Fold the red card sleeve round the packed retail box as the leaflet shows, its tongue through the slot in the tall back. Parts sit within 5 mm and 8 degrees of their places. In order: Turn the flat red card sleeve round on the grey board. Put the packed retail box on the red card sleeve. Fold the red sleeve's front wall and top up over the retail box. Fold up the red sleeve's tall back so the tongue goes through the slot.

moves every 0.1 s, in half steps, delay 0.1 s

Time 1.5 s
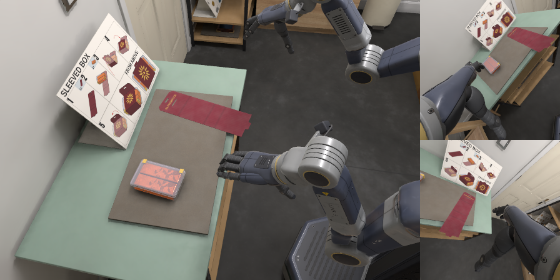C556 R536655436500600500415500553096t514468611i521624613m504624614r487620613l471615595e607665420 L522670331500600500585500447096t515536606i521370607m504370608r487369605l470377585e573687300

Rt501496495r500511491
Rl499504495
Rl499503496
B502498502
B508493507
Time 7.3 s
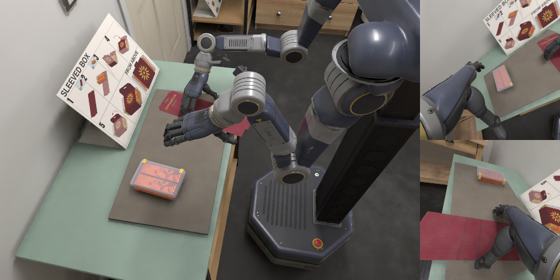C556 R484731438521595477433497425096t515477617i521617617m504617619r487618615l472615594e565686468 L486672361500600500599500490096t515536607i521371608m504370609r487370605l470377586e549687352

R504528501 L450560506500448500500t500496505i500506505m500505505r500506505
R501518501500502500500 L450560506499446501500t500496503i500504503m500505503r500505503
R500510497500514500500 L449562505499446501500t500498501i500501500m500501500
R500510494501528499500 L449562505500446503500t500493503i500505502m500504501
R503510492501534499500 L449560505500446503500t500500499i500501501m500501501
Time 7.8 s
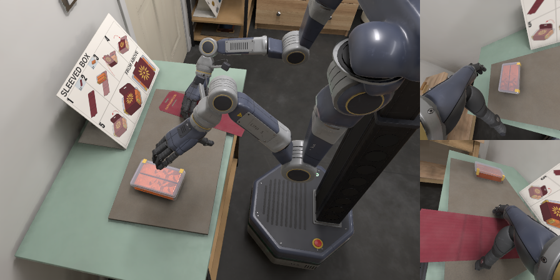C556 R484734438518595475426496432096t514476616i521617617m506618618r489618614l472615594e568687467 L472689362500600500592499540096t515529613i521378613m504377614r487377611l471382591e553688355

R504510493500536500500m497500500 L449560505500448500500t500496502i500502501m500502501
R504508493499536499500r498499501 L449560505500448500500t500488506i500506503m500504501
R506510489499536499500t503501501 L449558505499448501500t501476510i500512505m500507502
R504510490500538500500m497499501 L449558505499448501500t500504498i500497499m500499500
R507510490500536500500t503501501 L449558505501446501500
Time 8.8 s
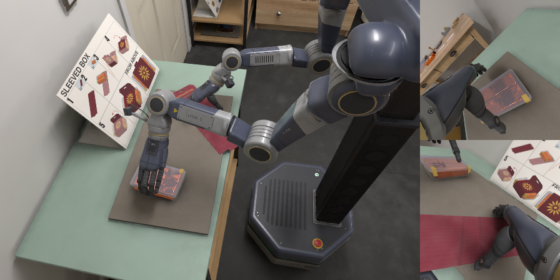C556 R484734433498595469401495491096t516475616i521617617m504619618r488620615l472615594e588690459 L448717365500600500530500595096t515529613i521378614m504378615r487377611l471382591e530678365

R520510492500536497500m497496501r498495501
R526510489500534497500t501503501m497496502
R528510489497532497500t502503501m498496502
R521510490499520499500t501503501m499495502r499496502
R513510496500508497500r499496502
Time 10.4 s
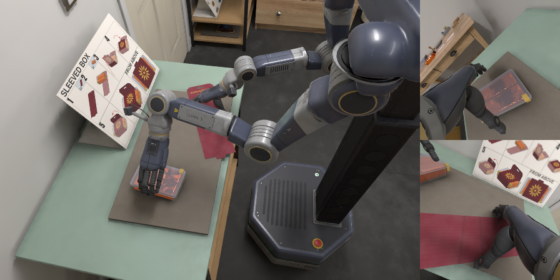C556 R488734431489595471402495519096t517477617i521617617m503616619r487617615l472615594e596689458 L448717365500600500531500595096t515529613i521378614m504378615r487377611l471382591e530679364

R507488496t498501500 L501530499t500488507i500512508m500512508r500511508l500512509
R506468497t498501500 L503542500i500513508m500512508r500512508l500512509
R504450499t499500500m500501500r500501500 L503542500t500492504i500513507m500513505r500513506l500511507
R503446506500498500500t500499499m500503499r500503499 L501538499i500512505m500512503r500513503l500510505
R504448518503496500500 L501532499t500496502i500512503m500512501r500511502l500505503
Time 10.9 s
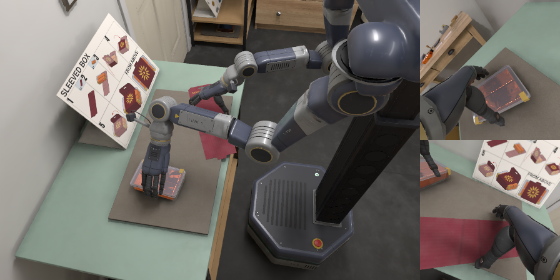C556 R489726431491595470402496519096t515478618i521617617m504614620r487615616l472615594e596689458 L448726365500600500531500595096t515517620i521393624m504393624r487392621l472400604e531679364

R505454537506492500500m500502499 L503522500t500495502i500505501m500506500l500503501
R509464555508488503500 Lt501500500i500496499m500505500r500506500
R510470571511484503500 Lt501495501i500499500m500501500r500504500l500498499
R511474581513482502500 Lt500489503i500506502m500502501
R511474586514482503500 Lt499482504i500511503m500503500l499499500
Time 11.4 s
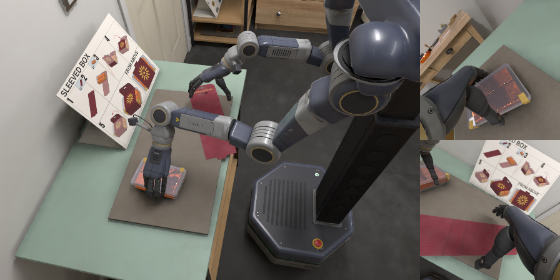C556 R491715445492597477401494508096t515477617i521617617m504617619r487618615l472615594e596689456 L448729364500600500531500595096t515516621i521396625m504403625r487404621l473404606e531679364

R514474586513482504500 Lt500483504i500512503m500504500l499501500
R513474585513482504500 Li500512503m500504500r500504500l499502501
R513474585514482506500 Lt500486503i500512503l500502501
R513474585514482506500 Ll499495497
R513476585513482504500 Ll500503501
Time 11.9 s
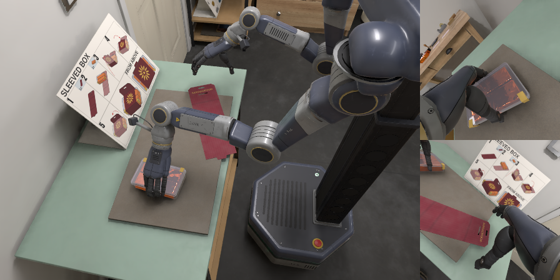C556 R495708470490599488401489489096t515477617i521617617m504617619r487618615l472615594e590690456 L448729365500600501531500595096t515513622i521396625m504403625r487403621l472402606e531679364

R513476585513482504500
R514474586513482507500 Li500513503l500505502
R510480565510488504500
R505492528504494501500 Lt499487502m500505500
hold
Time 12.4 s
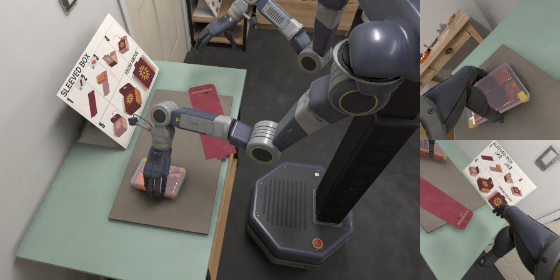C556 R498703491486599496404486474096t515477617i521617617m504617619r487618615l472615594e582690460 L448729365500600500531500595096t515513622i520398625m504403625r487403621l473403606e531679364

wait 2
Lt497488502r501505501
hold
R500500497
hold
R500500497
hold
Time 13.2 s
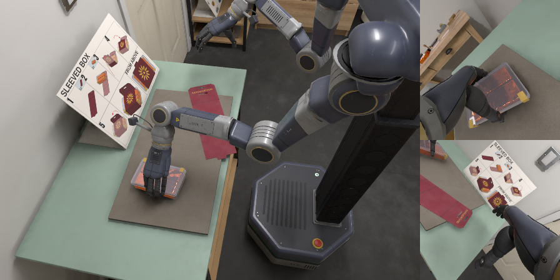C556 R498703491486599496405486474096t515477617i521617617m504617619r487618615l472615594e582690460 L448729365500600500531500595096t515513622i520398625m504403625r488403622l473403606e531679364

hold
L508488509500510500500
L515468521500522500500t496489502i501511503l499504502
R501498499 L521462536499534501500
L528472543499544501500
L530484549499550501500t493489501r500504500
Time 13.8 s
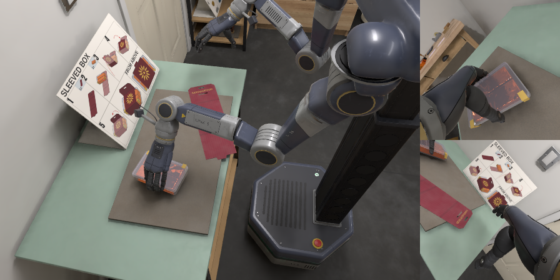C556 R497703491487599496405486474096t515477617i521617617m504617619r487618615l472615594e582690460 L451724371501600500550500587096t516514622i521396625m504403625r488404622l472404607e538683363

L530492554500552500500
L530496557500554500500
L530496554501556501500
L532496553503556500500
L532496553500556500500
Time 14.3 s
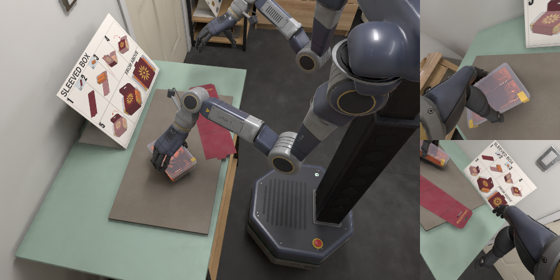C556 R497703491487599496405486474096t515477617i521617617m504617619r487618615l472615594e582690460 L459722386500600500587500550096t515512622i521396625m504403625r487403621l472403606e550688359

L530496554500556500500
L532496556500554500500
L530496554500554500500t495489502l500505502
L532496553501556499500
L532496553503556500500
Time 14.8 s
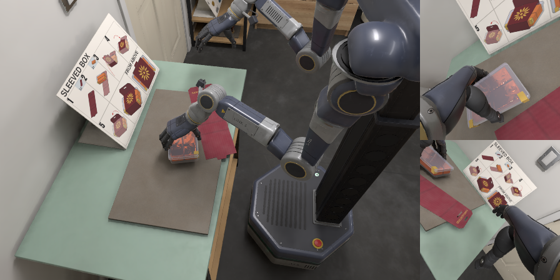C556 R497703491487599496405486474096t515477617i521617617m504617619r487618615l472615594e582690460 L468722401500600499600500499096t514513622i521396625m504403625r487403621l472403606e557689356

L533496554501556501500
L532496556500556500500
L532496556500554500500t497488502i500514503
L530496554500554500500
L530496554501556499500
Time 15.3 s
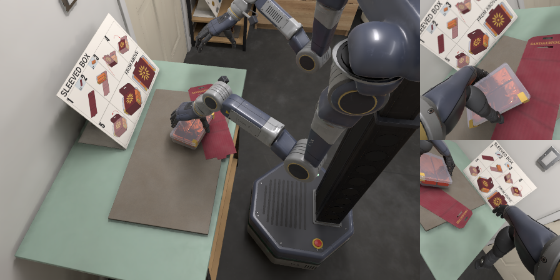C556 R497703491487599496405486474096t515477617i521617617m504617619r487618615l472615594e582690460 L476721417500600499585500448096t514514622i521398625m504403625r487403621l473403606e557689356

L530496554501556499500
L532496553500556500500
L532500553500554500500
L530506551501552499500
L529514547501548499500
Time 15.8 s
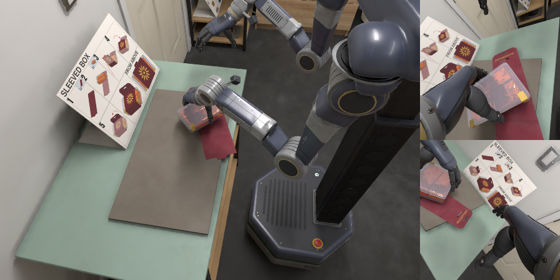C556 R497703491487599496405486474096t515477617i521617617m504617619r487618615l472615594e582690460 L485722432500600499546499411096t515513622i521399625m504403625r487403621l472404606e549687358

L525518540501542501500
L514512523501526501500
L506502506
hold
hold
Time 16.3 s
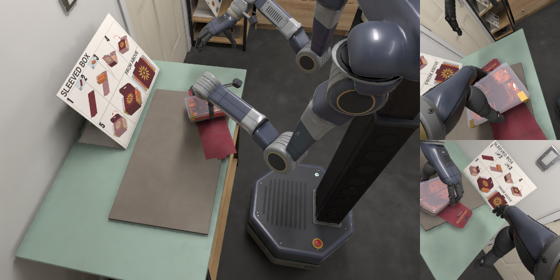C556 R497703491487599496405486474096t515477617i521617617m504617619r487618615l472615594e582690460 L489725440500600500522500402096t515513622i521399625m504403625r487403621l472404606e545686360

hold
L501498499
L503502500
L503512500
L501516501499502501500
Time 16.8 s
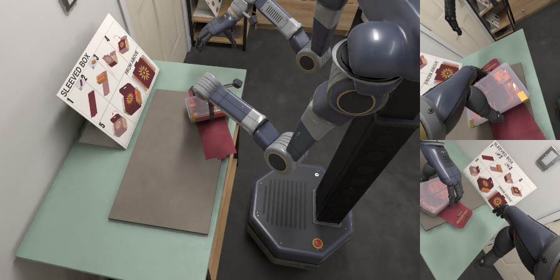C556 R497703491487599496405486474096t515477617i521617617m504617619r487618615l472615594e582690460 L489726440500600500523500403096t515513622i521399625m504403625r487403621l472404606e545686360

L501514501
L503510500t495488502i501510503l501505502
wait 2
Li500514503m501504500l500505502
hold
R511510509501494501500 L501500499t498494501i500507502m500502500r500502500l500502501
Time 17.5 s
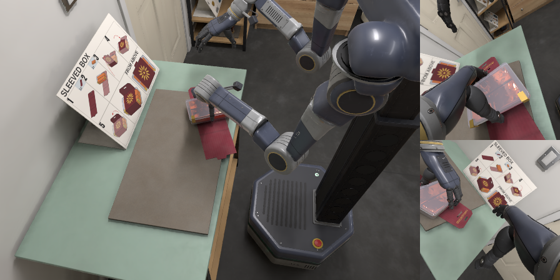C556 R497703491487599496405486474096t515477617i521617617m504617619r487618615l472615594e582690460 L489729440500600499522499402096t515514622i521398625m504403625r487403621l473404606e545686360

R529530525500484503500 L501502499t500499500i500498500m499500500r499500500l501500500
R540544536497476506500 L501500499t500502499i500497499m499499500r500498500l500499499
R542548540497472506500 L501496499t499503498i500498499m500497500r500497500l500498499
R542548540497472506500 L501482499t499504498i500497499m500496500r500496500l500497498e490498496
R542546540497474506500 L501464499t499505497i500491495m500488498r500489499l499492496
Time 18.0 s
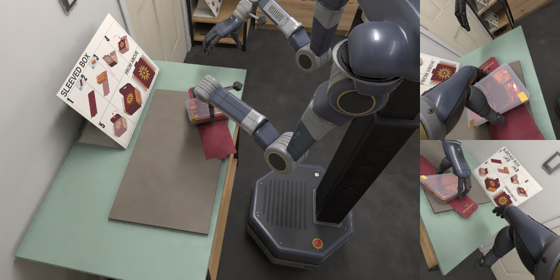C556 R506713499484598492412482456096t515477617i521617617m504617619r487618615l472615594e580690462 L489728440500600499522499402096t515517620i521396625m504401625r487401621l473403606e545686359

R532534530499480504500 L500458492501496501500t500510494i501484492m500484494r500484495l499486491
R515514513 L499462484504490501500t500506496i501488493r500486495
R506502500 L498472472510480502500t500501499r500491495
L496482456515468504500t500497502
L494492445518460507500i500496497m500499500
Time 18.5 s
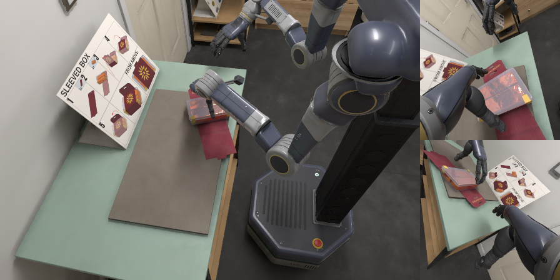C556 R511719504482598488418479447096t515477617i521617617m504617619r487618615l472615594e578689464 L488719436498600505533505406096t515524616i521385620m504384619r487384616l473392600e552688356

L492500438521454510500l499496497
L494502436521450513500
L494502436518450516500
L494502436517450517500l499496497
L495504438515450519500
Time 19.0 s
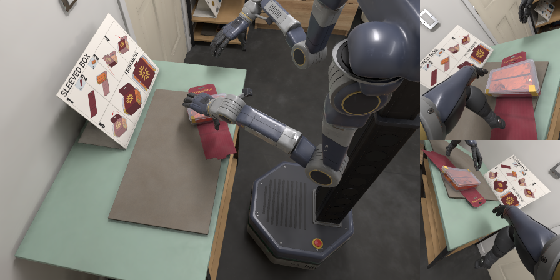C556 R511719504483598489418479447096t515477617i521617617m504617619r487618615l472615594e578689464 L485719420480596519569527433096t515522618i521385620m504384620r487383615l473390598e579689351

L496502453511462514500
L499500479504484507500
hold
hold
hold
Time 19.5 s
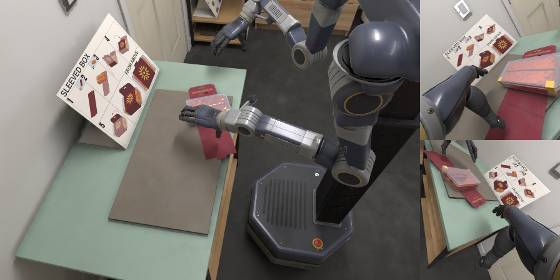C556 R511719504483598489418479447096t515477617i521617617m504617619r487618615l472615594e578689464 L484719412468593520579537452096t515522618i521385620m504384620r487383615l472387596e587687350

hold
hold
R504498499
hold
R503498500
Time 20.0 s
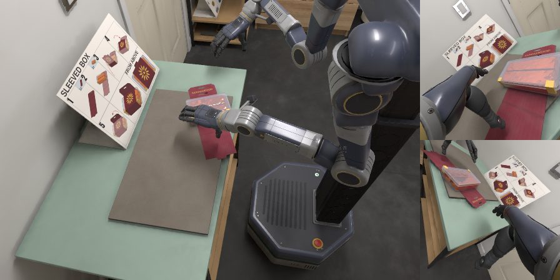C556 R511719504483598489418479447096t515477617i521617617m504617619r487618615l472615594e578689464 L484719412468593519579537451096t515522618i521385620m504384620r487383615l472387596e587687350

hold
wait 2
B498497506
B493491516
B488483528
B484477538
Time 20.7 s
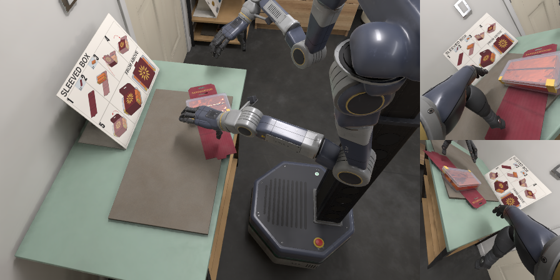C556 R510719503483598488420480444096t515477617i521617617m504617619r487618615l472615594e579689467 L485719410468593519581537454096t515522618i521385620m504384620r487383615l472387596e593687353

B481471547
B477466556
B475462564
B473458569
B472455573
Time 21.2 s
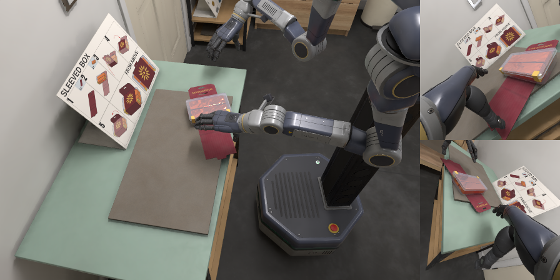C556 R505719500486598485433479428096t515477617i521617617m504617619r487618615l472615594e580689479 L501719403464593511588537472096t515522618i521385620m504384620r487383615l472387596e619687372

B471454576
B470454577
B471454576
B472456573
R500500500 B474459568
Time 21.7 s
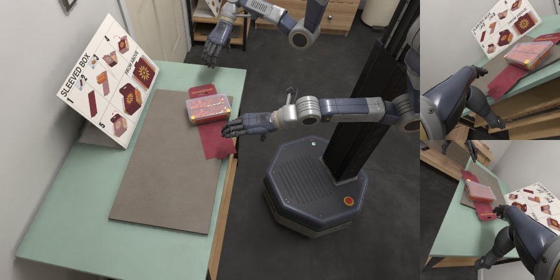C556 R500719493491598481457479412096t515477617i521617617m504617619r487618615l472615594e577689495 L523719400463593501593537499096t515522618i521385620m504384620r487383615l472387596e646687403

B476463561
L501500499 B478467554
B481473546
B486479536
B490486525
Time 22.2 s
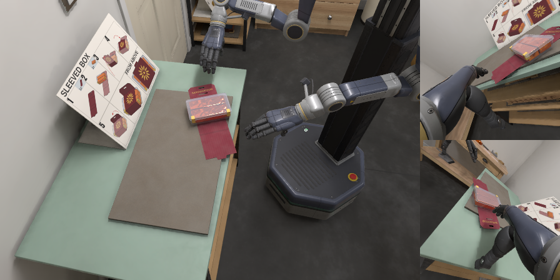C556 R497719488495598480476479405096t515477617i521617617m504617619r487618615l472615594e572689504 L540719402463593492591537518096t515522618i521385620m504384620r487383615l472387596e658687428

B494492513
hold
hold
hold
hold
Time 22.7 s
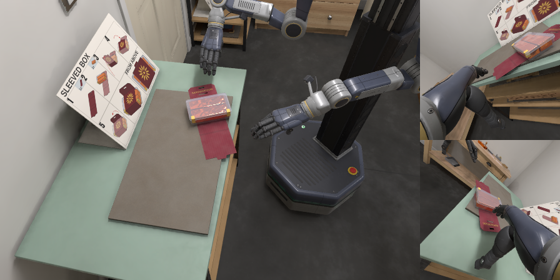C556 R496719486496598480480479404096t515477617i521617617m504617619r487618615l472615594e572689506 L542719401464593491590537521096t515522618i521385620m504384620r487383615l472387596e659687431

hold
hold
Lt514491503i501494496m500498500
Lt544465503i502484489m500490498r500496499l499499499
Lt562432488i504478484m500479494r498486494l496496497
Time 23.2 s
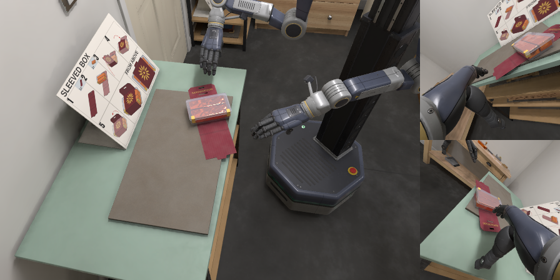C556 R496719487496598480480479404096t515477617i521617617m504617619r487618615l472615594e572689506 L542719402464593491590537521096t522519619i521383619m504382620r487383615l472387596e659687431

Lt548408467i505476479m500472488r497482491l492493493
Lt504405454i504484485m501476486r496483489l490491491
Lt480435465r497489491l492494493
Lt475467484i501495494r498491491
Lt488491496i500497496m500497498r499494494l498498497
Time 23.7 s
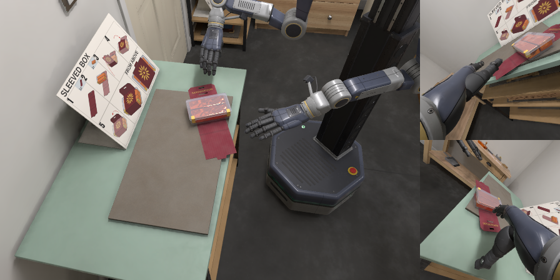C556 R496719487496598480480479404096t515477617i521617617m504617619r487618615l472615594e572689506 L542719402464593491590537521033t566402576i526359601m505350605r483360603l462379588e659687431

Lt493496499
Rt514508504i501504498m500502500 Li500497496m500498498l499499498
Rt545534503i502513492m500511498r500505498l499500500
Rt562566490i504519487m501522494r498512494l496503498 Lt501501501i501497496
Rt549591469i505521483m501530487r496520489l493502498 Lt501501500
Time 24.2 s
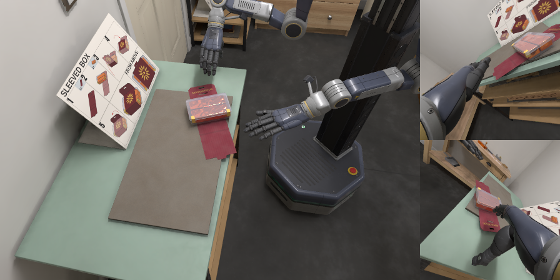C556 R496719487496598480480479404096t544494621i522625613m503624618r487620614l471615594e572689506 L542719402464593491590537521028t556396574i526359600m505347602r482355598l460377585e659687431

Rt507595455m501525485r496520487l491505495 Lt501500500
Rt481566466r497515488l492506492 Lt499499500
Rt476533484i501503497 Li500497496
Rt486510497
R501502499t491505499i500501499 L501504499t501500500
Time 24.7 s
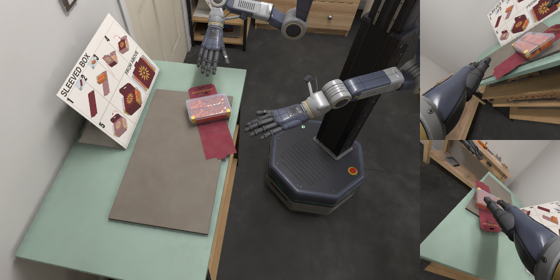C556 R496719486496598480480479404033t563600576i527643597m505653602r483644598l460622586e572689506 L542719402464593491590537521029t556396574i527359600m505347602r482355598l460377585e659687431

R499528487i500501499 L497532497t499500500
R493558476i500501498 L493564496t499500500
R492570472t498501499i500501499 L492580494t498499500
R493570470500498500500i500501499 L493582493497498500500
R493566473 L493578493t498499500
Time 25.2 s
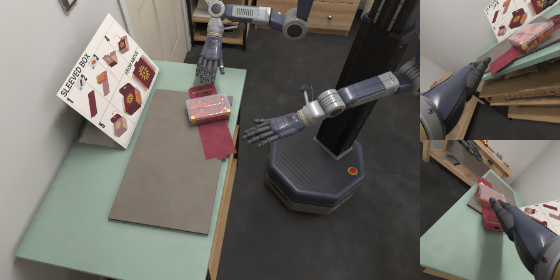C556 R494732481496598480480479404030t555604575i527644597m505653602r483644598l460623585e572689505 L540734401464593491590537521029t556396575i526359600m505347602r482355598l460377585e657688429

R493558479 L494572494t501500500
R496546484500500503500 L497560497
R499534490 L497546497
R501518496 L492526497t497499500
R504508499 L485508496
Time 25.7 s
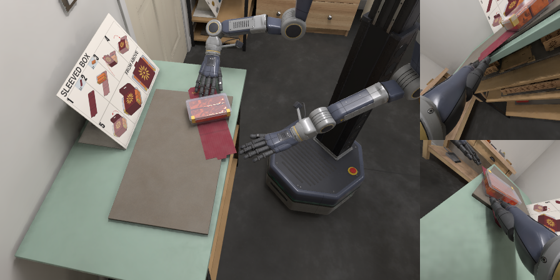C556 R492745477496598479481478404032t555604574i527645595m505655600r483645597l460623585e571689505 L538750399464593490590537521029t557397574i526359600m505347602r482355598l460377585e652689425

L477500494
R503504500m500497504 L477498494t502501500
Rm500496504 L482492495t502501500
Rm500496505 L486482497
Rm499495505 L484476498501500501500m500500501
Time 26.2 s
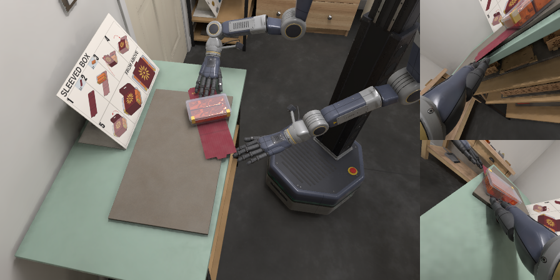C556 R492745477495597478481477405032t555604574i527645595m505655599r483646596l460623585e571689505 L533750398464593490590537522029t555396574i526359600m504347602r482355598l460377585e647690422

Rr500498502 L484474501
Rm500495506 L486456508
L486434517500502500500m501499499
L485426531m501499499
Rm500494507r499498502 L487426546i501498497m500499499
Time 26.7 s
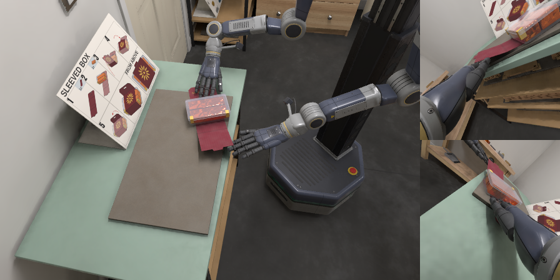C556 R492745476495597478481477405032t555604574i527645595m504655600r483645597l460623585e571689505 L528737400464593491590538521029t555396574i526359600m504346602r482356598l460377585e647690421

L485434559i501498496m500499498
Rm500493508r500498503 L485446568i501497496
Rr500498503 L482460573i501497495
L482470576i501497494m500499498
L482480579i501497494m500499498
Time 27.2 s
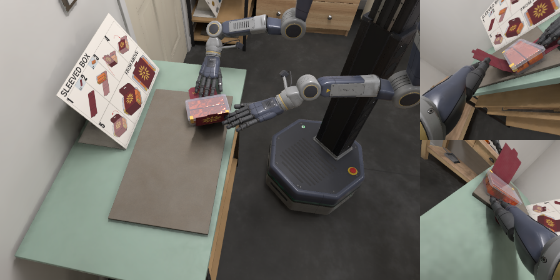C556 R492745476495597478481477405031t555604574i527645595m504655601r482645598l460623585e571689505 L523722418464593491590537521028t555396574i526359600m504348604r482356598l460377585e643690418

Rm500493508 L483490580i501498495
Rr500499501 L483500572i501498496
L486510563i501496494e456494484
Rm501494507 L488518554i501500500
Rm501494506 L491524542
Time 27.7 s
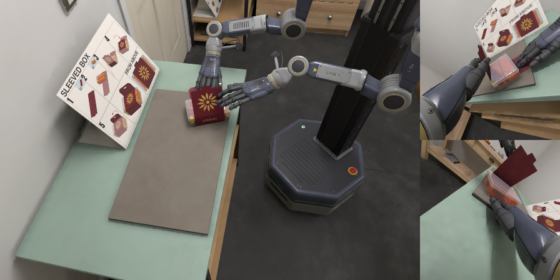C556 R492745476495597477481477405031t555604574i527645595m504654601r482645598l460623585e571689505 L519722438464593491590538521030t555396574i527354591m504349606r482356598l460377585e631689413

L494530537i501502504
L495534530
Rm500492508 L497534523i500501503
L498532516i500502503
L500528508
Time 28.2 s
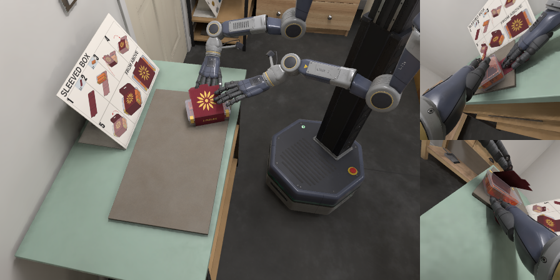C556 R492745476495597478481477405031t555604574i527645595m504654601r482645598l460623585e571689505 L517731446464593491590538521029t555396574i527355595m504349606r482356598l460377585e626688414

Rr500499501 L500524503
Rm501492509 L501524501
L503522497i499500500
L503514497m500497496
Rm500491509r499500500 Lm500498496
